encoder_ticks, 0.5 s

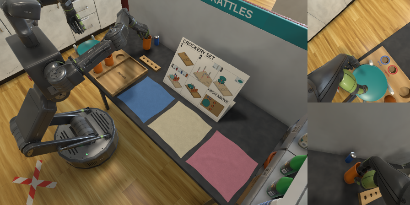R joints 102 1 -111 58 -109 76 -90, 653 -29 903, 4 -3 -100, 88 -47 5, 0, tips 15 39 124, 23 56 125, 5 54 126, -10 41 57, -22 41 52. L joints 91 69 -68 130 103 -103 157, 350 228 969, 11 -64 -76, 1 -77 64, 67, tips 15 -6 125, 21 -88 125, 4 -88 125, -12 -88 122, -27 -90 109. Torso joints 323. Base. Camera -18 -945 1753, 37 44 -82, 77 -64 0
3210,2062,783,2706,807,2912,1021,0,15,39,124,23,56,125,5,54,126,-10,41,57,-22,41,52,3089,2833,1277,3528,3216,878,3837,67,15,-6,125,21,-88,125,4,-88,125,-12,-88,122,-27,-90,109,323,0,0,2048

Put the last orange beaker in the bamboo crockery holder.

3271,2090,805,2804,831,2973,1060,0,15,53,119,22,50,124,5,45,121,-10,43,56,-21,41,52,3089,2833,1276,3528,3216,878,3837,67,15,-6,125,21,-88,125,4,-88,125,-12,-88,122,-28,-90,109,323,0,0,2048
